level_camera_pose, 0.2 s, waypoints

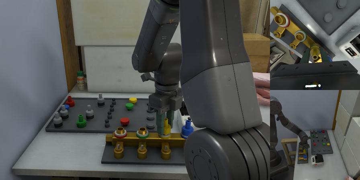R 88 402 647, 0 100 0, 69 0 72, 35. Base. Camera 1228, 0 39 92, 100 1 0
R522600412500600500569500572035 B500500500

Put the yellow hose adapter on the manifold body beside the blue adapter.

R522601412500600500594500535000
